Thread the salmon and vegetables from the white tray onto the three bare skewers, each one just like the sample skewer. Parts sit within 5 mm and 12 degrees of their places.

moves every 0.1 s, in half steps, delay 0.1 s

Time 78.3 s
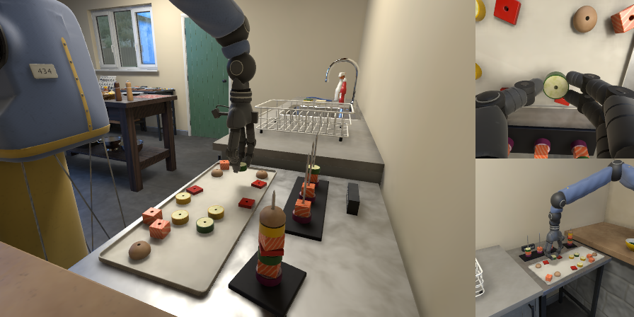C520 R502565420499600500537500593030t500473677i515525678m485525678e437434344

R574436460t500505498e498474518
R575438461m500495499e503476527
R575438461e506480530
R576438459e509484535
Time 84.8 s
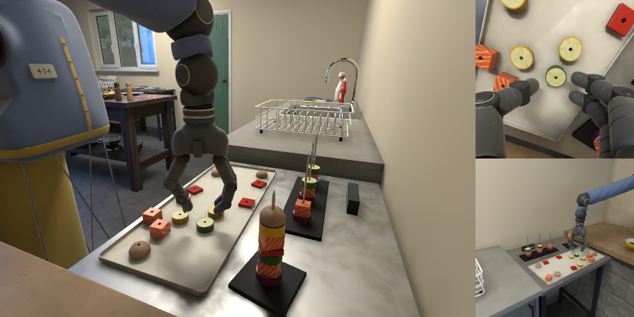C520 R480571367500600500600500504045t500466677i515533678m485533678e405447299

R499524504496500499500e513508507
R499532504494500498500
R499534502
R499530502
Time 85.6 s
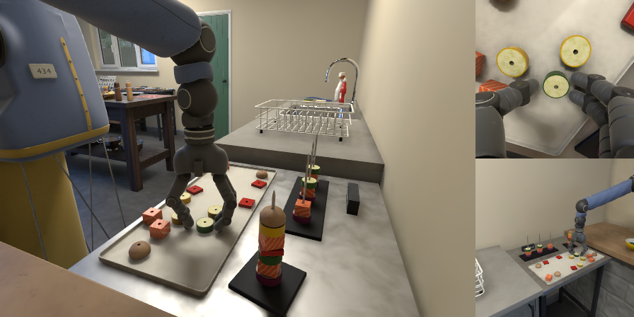C520 R480581367501600497600500504045t500466677i515533678m485533678e408452300

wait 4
R499496502
hold
hold
hold
Rt500505500i500495500m500494500
hold
Rt500505500i500495500m500494500
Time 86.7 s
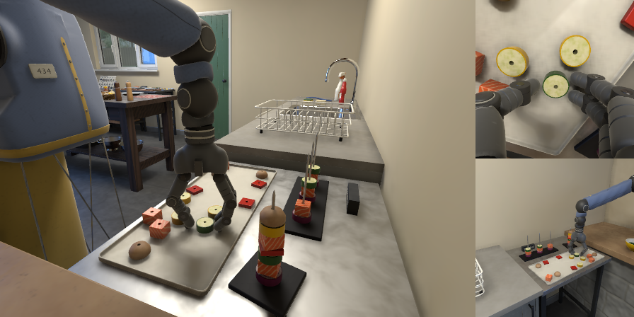C520 R481581367501600497600500504038t500469677i515529678m485529678e408452300

Rt500505500i500495500m500494500
Rt500502500i500499500m500499500
Rt500503499i500498499m500498499
Rt500505498i500496499m500496498
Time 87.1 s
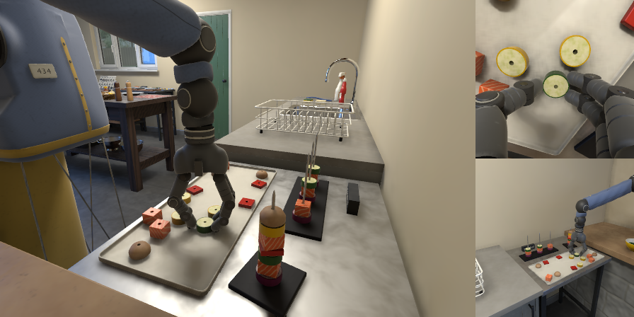C520 R481581367501600497600500504032t500472677i515527678m485526678e408452300

hold
R499486504t500505499m500495499
R499464504i500496499
R503438503500488500500e489466502
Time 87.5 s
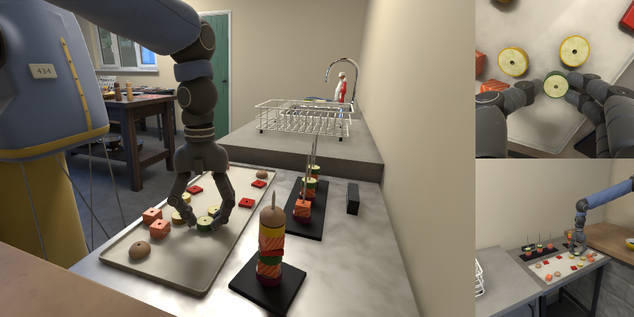C520 R481578367501600497600499504030t500473676i515526678m485525678e407450300

R514416503500468500500t500505499i500496499e488452509
R536410506500456500500e500450519
R562416509502450501500e518454534
R581428512501450503500
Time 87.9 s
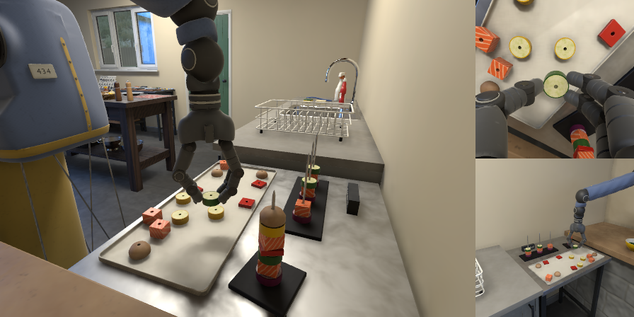C520 R488560368501600498594499533030t500473676i515526678m485525678e407439304

R590436511499452502500
R591438513500452500500
R591438513500452500500e545466565
R591438513500452500500e549464572
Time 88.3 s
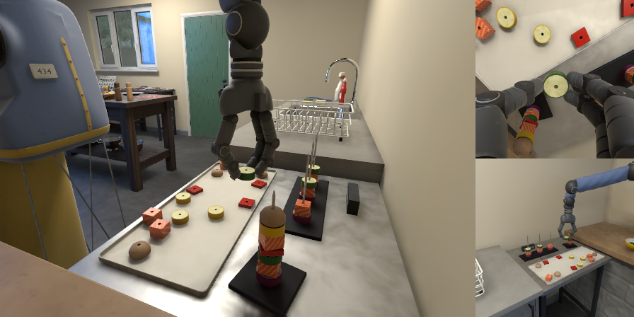C520 R506549370500600500579500561030t500473676i515526678m485525678e414434313

R591438513500452500500e551470578
R592448511498452499500e552480580
R592464511498454499500e555490585
R579480511498462499500e552502576
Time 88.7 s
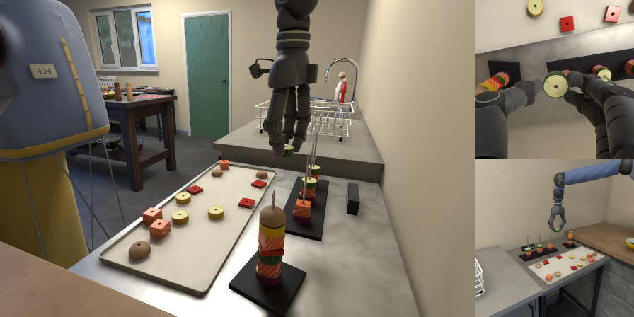C520 R528537373499600500549500587030t500473676i515526678m485525678e427425335

R556494509499472497500e539506556
R530502504499484497500
R510500501
hold
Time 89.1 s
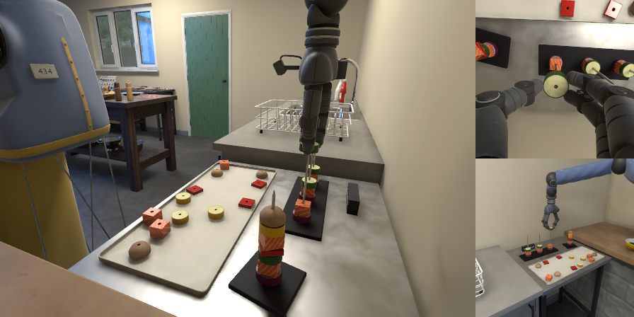C520 R537537374499600500537500593030t500473676i515526678m485525678e432425343

hold
hold
hold
R499506504500500500500
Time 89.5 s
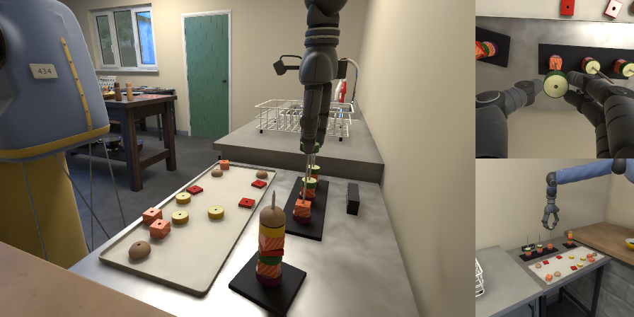C520 R537537374500600500537500593030t500473676i515526678m485525678e432425343

R499516504
R499530502
R497542501
R497556503
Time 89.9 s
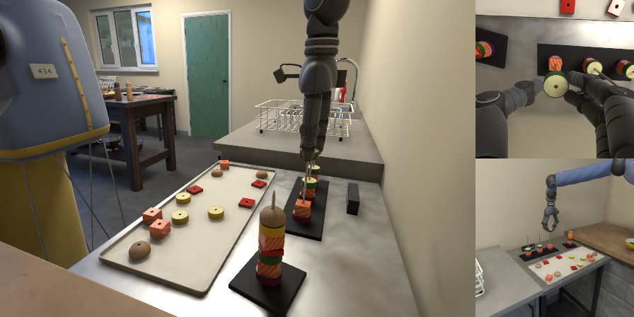C520 R537542374500600500537500593030t500473676i515526678m485525678e433428342

R497564503
R497568501
R499564502e517540500
R497560503
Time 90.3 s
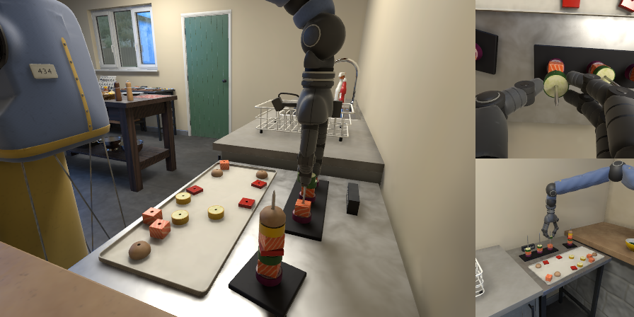C520 R537556374499600500537500593030t500473676i515526678m485525678e436436340

R499552504
R497540501
R497526501
R497510503
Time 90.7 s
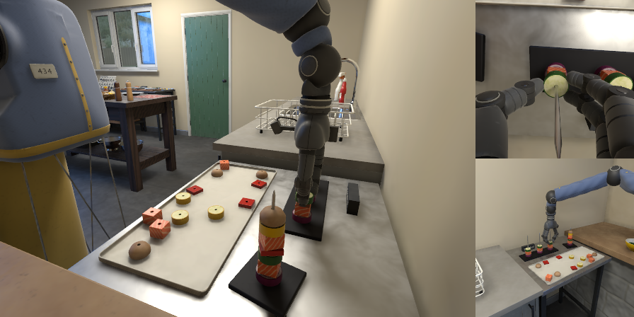C520 R537567374499600500537500593030t500473676i515526678m485525678e438443339

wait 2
Rm500497499
R499494502t500501500i500499500m500499500
Rt500499500i500501500m500501500
R499492504t500498500i500502500m500502500
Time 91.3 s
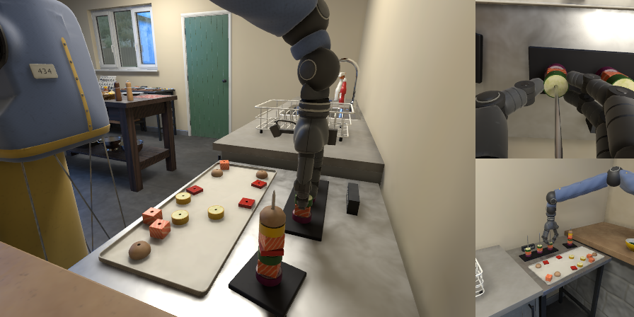C520 R537568374500600500537500593031t500473677i515526678m485525678e438443339

R496482505t500497500i500504500m500504500
R492472506t500496500i500505500m500505500
R474474512t500496500m500505500
R455480520i500502500e483484481
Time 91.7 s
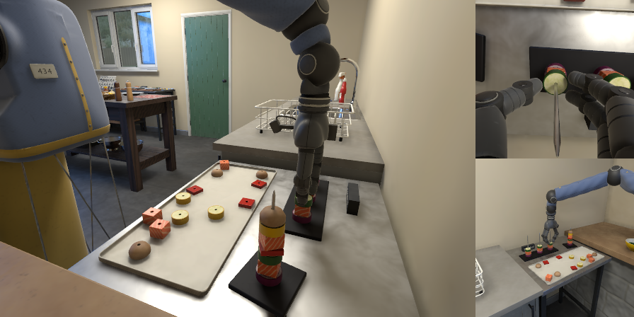C520 R536565374500600500537500593037t500469677i515530678m485529678e437442338

R438486525e478486473
R432490529e477490470
R444494525e481494476
R462492516
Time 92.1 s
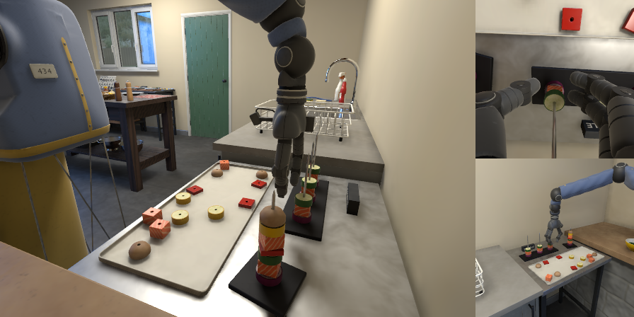C520 R523562379500600500537500593042t500467677i515532678m485532678e430437331

R480496510
hold
hold
hold
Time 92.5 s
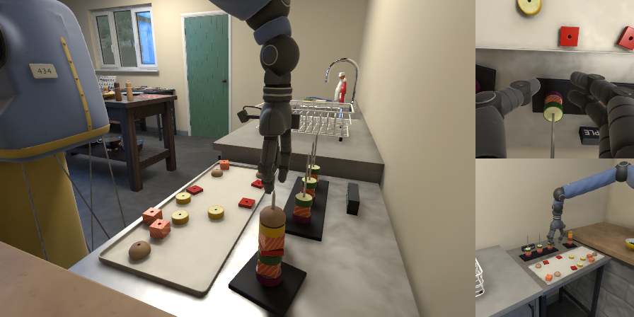C520 R520562381500600500537500593042t500467677i515532678m485532678e429436330

Rt500499500i500501500m500501500
Rt500491503i500509503m500509503
Rt500474506i500525505m500526505
Rt500453502i500546502m500546502
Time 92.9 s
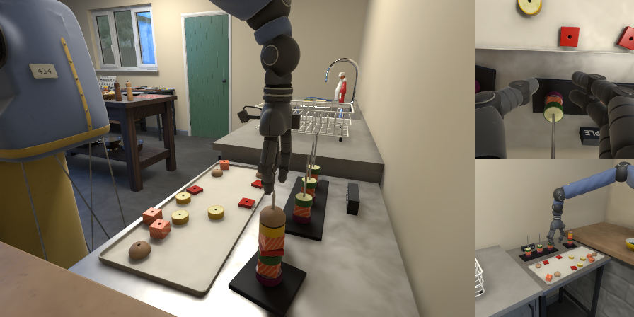C520 R520562380500600500537500593063t500456680i515542681m485542681e429436330

Rt500456498i500546498m500546498
Rt500468495i500530496m500529496
Rt500485496i500517496m500516496
Rt500493497
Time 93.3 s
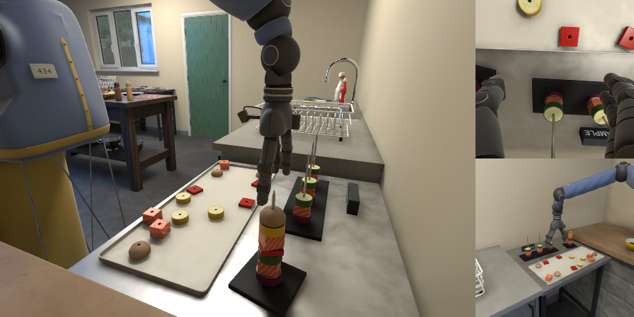C520 R520562380500600500537500593150t500412678i515585680m485585680e429436330

hold
R496498505t500503499i500497499m500497499
R489506513500498500500t500512500i500488500m500489500
R477516522500496500500t500512500m500489499
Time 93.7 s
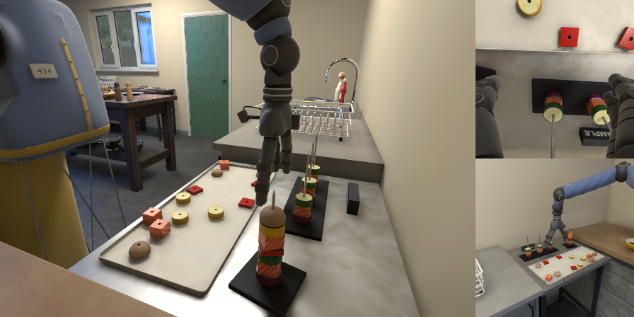C520 R519563381500600500536500593148t500414677i515585679m485584679e429436330

R463528533500494500500t500510499i500490499m500490499
R453534543500490500500t500507499i500490499m500490499
R449536548502488501500t500506500i500489500m500488500e504518495
R452530545502488501500t500506500i500488500m500488500e503514497
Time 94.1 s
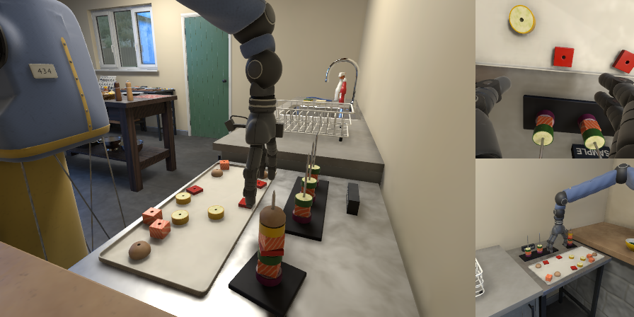C520 R510570389499600500530500595122t500426676i515571678m485570678e429439328

R468528531500490500500t500506500i500488500m500487500e505516498
R483524517t500507500i500488500m500488500e507518498
R493514508502498501500t500508500i500488500m500488500e504512499
Rt500509500i500488500m500488500e503510499
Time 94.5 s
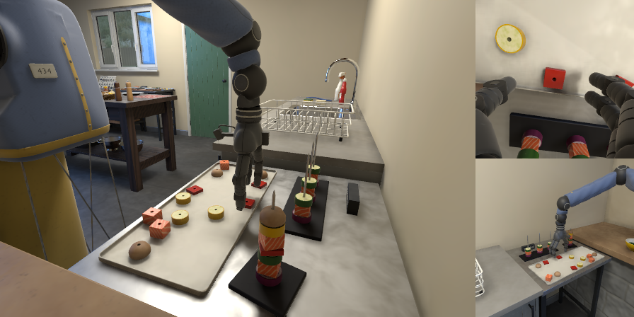C520 R505575393500600500526500597102t500432677i515558678m485557678e430441328

Rt500509500i500488496m500488494
Rt500509500i500488491m500488490
Rt500510500i500487484m500487483
Rt500509500i500488486m500489488
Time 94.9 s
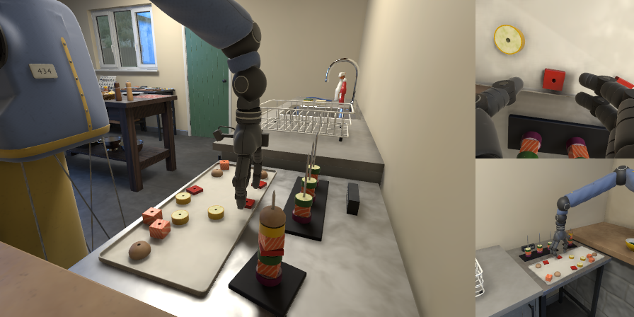C520 R505576393499600501525499597075t500444677i515541672m485540670e430441328

Rt500512493i500496493m500496493
Rt500512488i500497497m500497498
Rt500512484
Rt500510491i500501500
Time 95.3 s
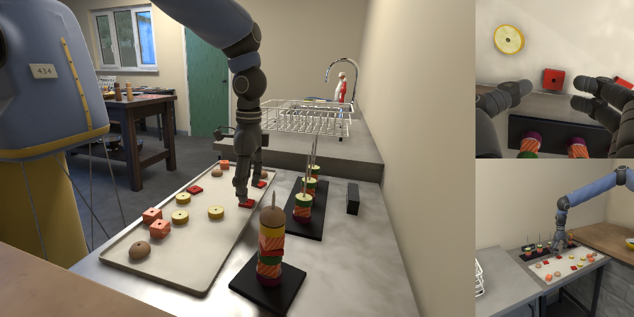C520 R505576393499600501525499597051t500459668i515533661m485532660e430442328

Rt500501501i500499499m500497499
Rt500499501m500500499
Rt500501496m500501500
Rt500504495i500499500
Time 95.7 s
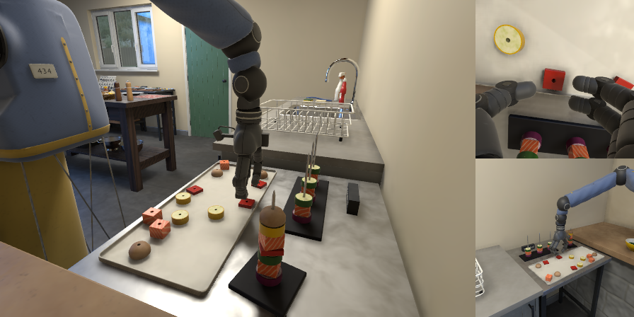C520 R505576393499600501525499597046t500463663i515532660m485531660e430442328

Rt500501499i500498500m500499500
Rt500501499i500499500m500500501
Rt500501499
Ri500501500
hold
Rm500500499
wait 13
R499512502
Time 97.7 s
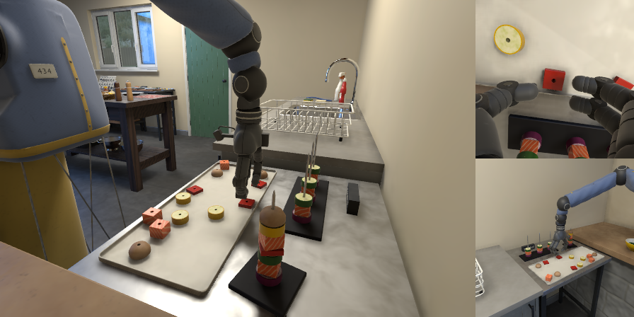C520 R505576393499600501525499597042t500467658i515532660m485531660e430442328

R499526502499500497500
R497536501
R497538501
R499534502
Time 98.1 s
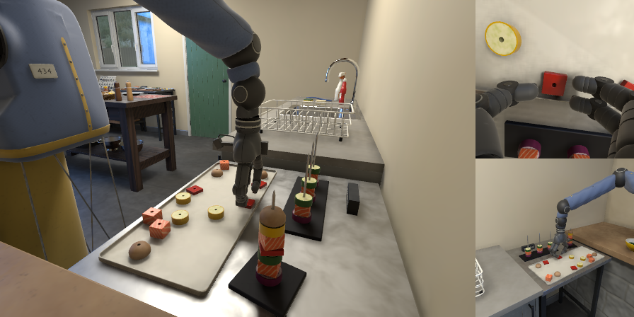C520 R505582393500600501525499597042t500467658i515532660m485531660e431445328

R499522502
hold
R497500503
hold
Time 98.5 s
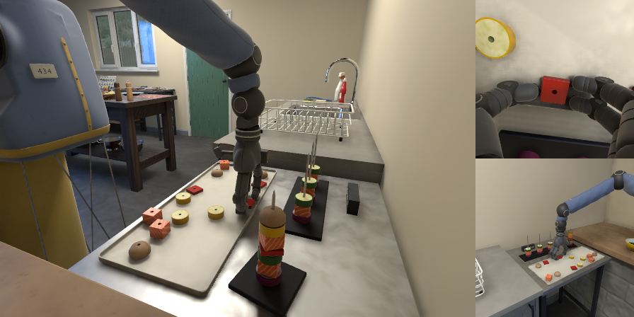C520 R505586393500600501525499597042t500467658i515532660m485531660e432449328

hold
Rt500505500i500496500m500496500
Ri500490500m500490500
Rt500505500m500495500
Ri500495500m500495500
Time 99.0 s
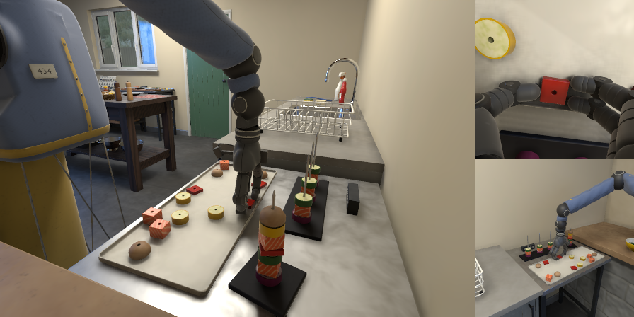C520 R505586393500600501525499597035t500470658i515528660m485528660e433449328

Rt500500499i500501500m500500499
Rt500502499i500500499m500499499
Ri500499499m500499499
R499490502t500504499i500497499m500497499e499494502
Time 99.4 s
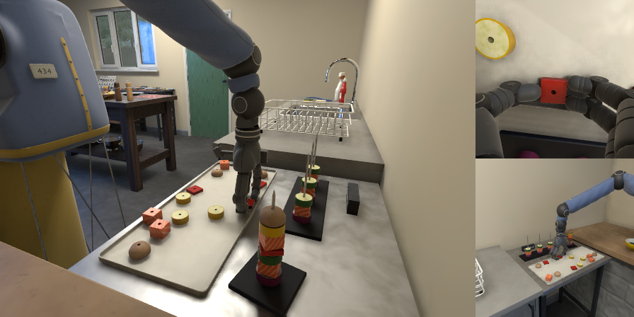C520 R505586393500600501525499597033t500471658i515526660m485526660e433449328

R499478502
R499462502i500496499
R501446503
R511426504500502500500m500497499e490464505
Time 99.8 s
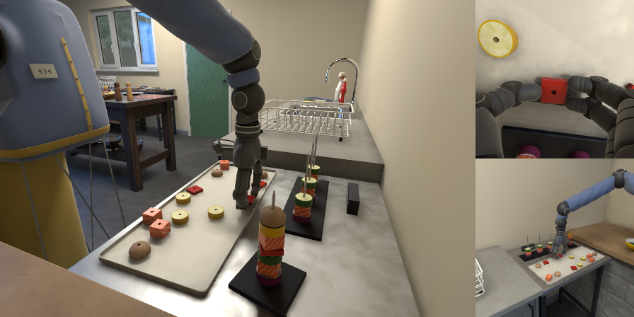C520 R505582393500600501525499597031t500471658i515525660m485525660e431446328

R523410506500504500500e493456514
R542404507499506502500e503456529
R556410509499506502500e513464541
R567416509499506502500e517468548
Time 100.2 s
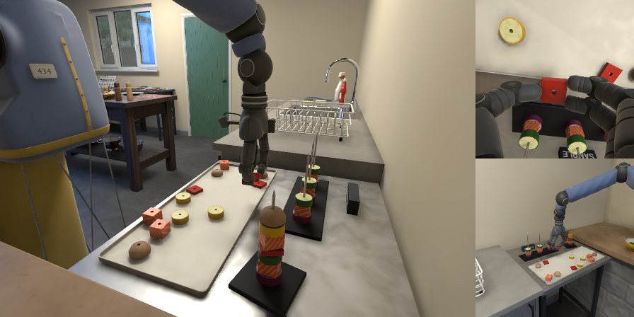C520 R510565394500600501528499596031t500471658i515525660m485525659e430436330

R571420510500506500500e522472557
R575424510498506499500
R579434511498506499500
R585456511498506499500
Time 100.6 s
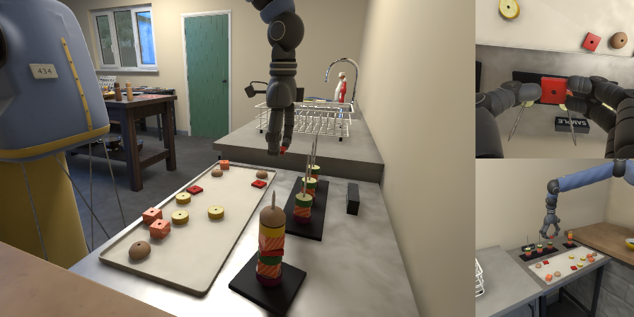C520 R528546396499600501533499594031t500471658i515525660m485525659e435428346

R587476512498506499500
R568494511
R545500510498502499500
R520500503
